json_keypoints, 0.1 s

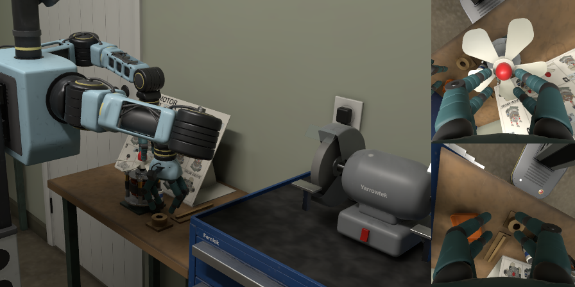R 294 -232 91, 0 0 -100, -45 89 0, 37, tips 19 -27 131, 19 27 131, -19 27 131, -19 -27 131. L 371 -57 169, 0 1 -100, 49 87 1, 36, tips 18 26 131, 19 -26 131, -19 -26 131, -19 26 131. Base. Camera -509 -1252 705, 66 68 -32, 73 -68 3
{"right": {"points": [293.8, -232.7, 211.0, 306.7, -258.1, 90.9, 280.8, -206.8, 91.0], "thumb": [18.6, -26.7, 130.9], "index": [18.6, 26.9, 131.1], "middle": [-18.6, 27.1, 130.9], "ring": [-18.6, -27.2, 130.7]}, "left": {"points": [371.3, -57.4, 288.5, 385.0, -32.3, 168.7, 357.4, -81.0, 168.4], "thumb": [18.5, 26.3, 131.1], "index": [18.6, -26.0, 130.9], "middle": [-18.6, -26.4, 130.9], "ring": [-18.6, 26.0, 131.1]}, "base": [0.0, 0.0, 0.000]}

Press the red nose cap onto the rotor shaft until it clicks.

{"right": {"points": [293.7, -232.6, 211.0, 306.7, -258.2, 91.0, 280.6, -206.5, 91.1], "thumb": [18.6, -26.3, 130.7], "index": [18.6, 27.2, 131.1], "middle": [-18.6, 27.6, 130.9], "ring": [-18.6, -27.2, 130.8]}, "left": {"points": [370.9, -57.0, 287.2, 384.7, -31.8, 167.4, 357.0, -80.8, 167.1], "thumb": [18.4, 26.3, 131.1], "index": [18.6, -26.2, 130.7], "middle": [-18.6, -26.6, 130.7], "ring": [-18.6, 26.1, 131.0]}, "base": [0.1, 0.1, 0.000]}
